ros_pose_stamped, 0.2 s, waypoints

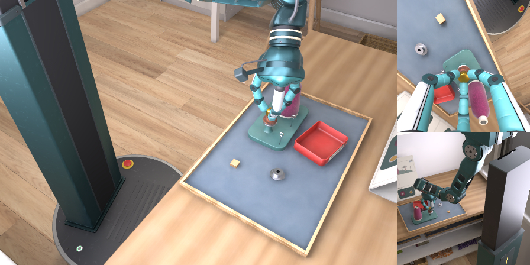R 460 6 856, -1 0 -100, -18 98 0, 19, tips 0 -18 153, 15 9 153, -15 9 152. Base. Camera 473 -587 1368, -21 67 -72, 96 29 -1
pose: {position: {x: 0.4600, y: 0.0056, z: 0.8555}, orientation: {x: 0.091, y: -0.996, z: -0.001, w: 0.003}}
gripper: {position: 0.0187}
thumb: {thumb_x: 0.0000, thumb_y: -0.0177, thumb_z: 0.1526}
index: {index_x: 0.0153, index_y: 0.0088, index_z: 0.1531}
middle: {middle_x: -0.0153, middle_y: 0.0089, middle_z: 0.1519}
base: {forward: 0.0000, left: 0.0000, turn_left: 0.000}

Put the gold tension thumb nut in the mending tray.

pose: {position: {x: 0.4600, y: 0.0055, z: 0.8569}, orientation: {x: 0.313, y: -0.950, z: -0.001, w: -0.002}}
gripper: {position: 0.0041}
thumb: {thumb_x: 0.0000, thumb_y: -0.0076, thumb_z: 0.1482}
index: {index_x: 0.0022, index_y: -0.0003, index_z: 0.1449}
middle: {middle_x: -0.0051, middle_y: 0.0017, middle_z: 0.1458}
base: {forward: -0.0001, left: 0.0000, turn_left: 0.000}
